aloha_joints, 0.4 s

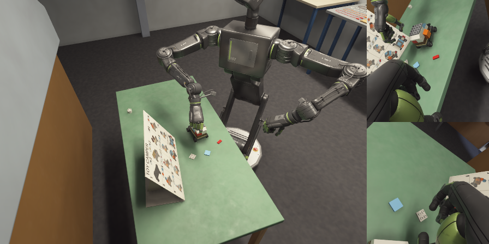R joints 79 36 -100 105 50 -48 47, 485 -50 890, 0 -1 -100, 79 62 -1, 23, tips 16 20 109, 16 74 110, 6 43 73, -10 40 65, -21 39 59. L joints 81 81 -95 109 119 -59 -68, 369 302 941, 0 -1 -100, -12 99 -1, 25, tips 16 -19 124, 15 -74 125, 6 -44 74, -10 -40 66, -22 -39 59. Torso joints 456. Base. Camera 1228 383 1773, -58 -42 -69, -55 84 -5
[1.417, 1.406, -1.657, 1.897, 2.082, -1.028, -1.179, 0.26, 0.016, -0.019, 0.124, 0.015, -0.074, 0.125, 0.006, -0.044, 0.074, -0.010, -0.040, 0.066, -0.022, -0.039, 0.059, 1.377, 0.624, -1.749, 1.834, 0.869, -0.837, 0.813, 0.24, 0.016, 0.020, 0.109, 0.016, 0.074, 0.110, 0.006, 0.043, 0.073, -0.010, 0.040, 0.065, -0.021, 0.039, 0.059, 0.456, 0.000, 0.000, 0.000]

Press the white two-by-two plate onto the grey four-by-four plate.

[1.419, 1.408, -1.656, 1.901, 2.081, -1.029, -1.175, 0.26, 0.016, -0.019, 0.124, 0.015, -0.073, 0.125, 0.006, -0.044, 0.074, -0.010, -0.040, 0.066, -0.021, -0.039, 0.059, 1.279, 0.427, -1.701, 1.506, 0.674, -0.991, 1.221, 0.27, 0.016, 0.018, 0.106, 0.016, 0.075, 0.108, 0.006, 0.043, 0.075, -0.010, 0.040, 0.067, -0.021, 0.039, 0.060, 0.455, 0.000, 0.000, 0.000]
